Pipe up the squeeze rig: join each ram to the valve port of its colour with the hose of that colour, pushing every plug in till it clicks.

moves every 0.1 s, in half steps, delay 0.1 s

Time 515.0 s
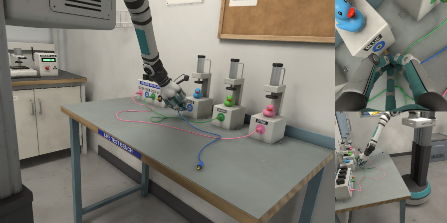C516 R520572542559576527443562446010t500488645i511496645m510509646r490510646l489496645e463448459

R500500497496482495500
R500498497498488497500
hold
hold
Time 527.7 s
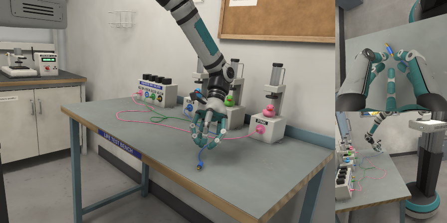C516 R534572431478580444528560575031t500477646i521493646m514519647r487519647l478493646e479450445

hold
hold
R497498502
hold
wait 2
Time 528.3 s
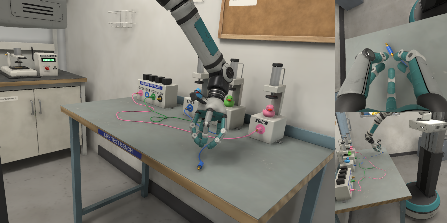C516 R534572431478580444528560575031t500477646i521493646m514519647r487519647l478493646e479449445

R493510488499500498500
R489520476
R485528464
R486530461
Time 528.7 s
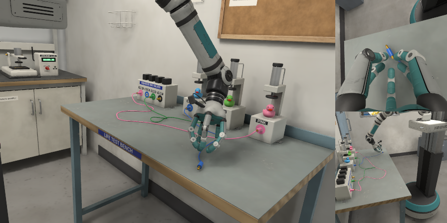C516 R532576427479580443528561574031t500477646i521493646m514519647r487519647l478493646e479451443

R486528468
R489520478
R493514488500500497500
R495510494t500501500i499500500m499498500r501498500l501500500
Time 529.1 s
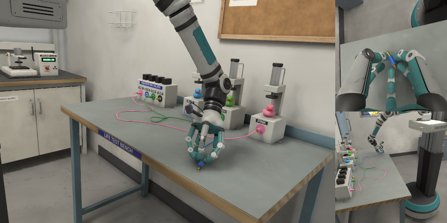C516 R530581421479580443528560575031t500477646i521493646m514519647r487519647l478493646e480453441

Rt500504500i495501500m496495500r503495500l504501500
R499502498t500508500i492502500m495493500r505493500l508502500
Rt500510500i493502500m496495499r503495499l510503500
R497500500t500504501i495502500r503495500l505502500
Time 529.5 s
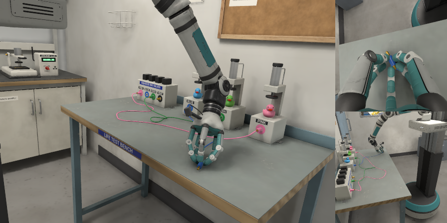C516 R530582421479580444529560575017t500484646i515495647m511513647r490514647l484494647e480454441

R497500500t500504501i496502500m499501500r500501500l505502500
Rt500502499i495502498m495495498r504496498l504502498
Rt500505497i493502496m494493496r506493496l507502496
Rt500504497m494493496
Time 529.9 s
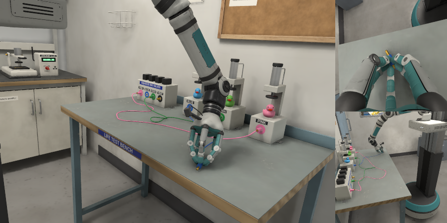C516 R530583421479580444529560575010t500489646i510497645m509510646r490510646l490497645e480454441

R498494501m494494497r506495497
R498486501t500503499
R497478500
R497472500
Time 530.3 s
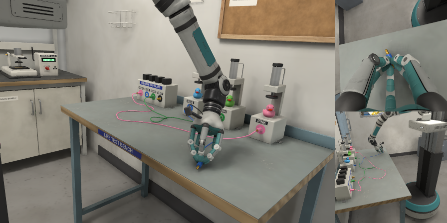C516 R530580421479580444529560575009t500489646i510497645m509510647r490509646l490496645e480452441

R499466498
R499464498
R497476500
R497490500
